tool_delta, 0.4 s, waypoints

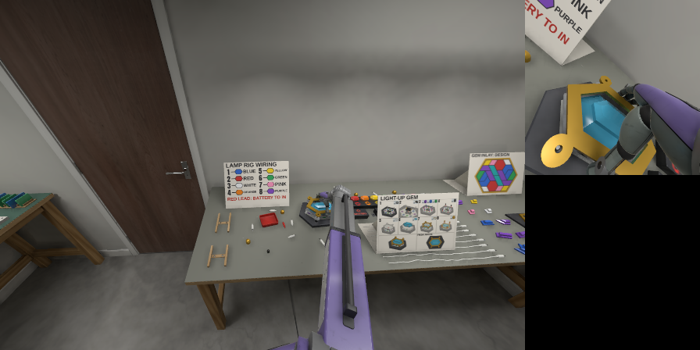R 361 768 765, 0 100 0, -12 0 99, 93, tips 15 -22 116, 21 117 110, 4 117 115, -13 119 111, -29 109 93. Base. Camera 1703, 0 57 82, 100 0 0

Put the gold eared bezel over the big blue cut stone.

R500504510499498500500t500510504i500494503m500496501r500498501l500500500 B501501501
